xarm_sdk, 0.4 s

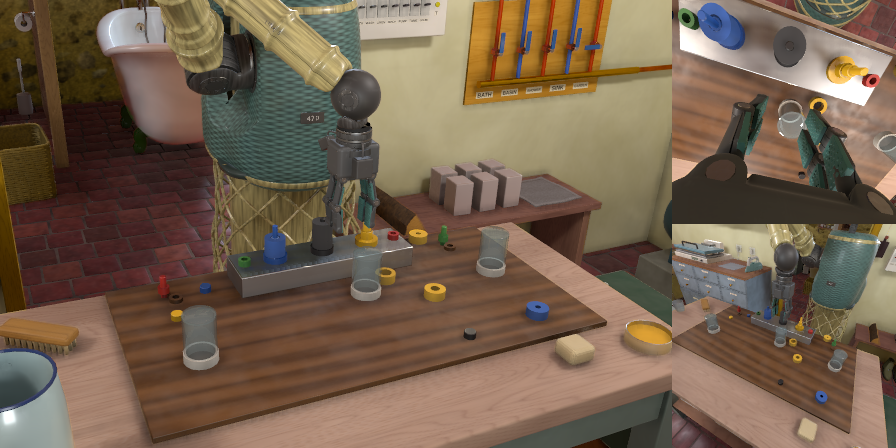R 711 -82 163, 0 0 -100, -10 100 0, 52. Camera 1878 -521 731, -85 30 -42, 32 95 3
arm.set_servo_cartesian([710.9, -82.1, 163.4, -180.0, 0.0, -174.5])
arm.set_gripper_position(391)

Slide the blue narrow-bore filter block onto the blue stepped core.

arm.set_servo_cartesian([763.1, 4.2, 144.0, -179.9, 0.5, -174.5])
arm.set_gripper_position(414)
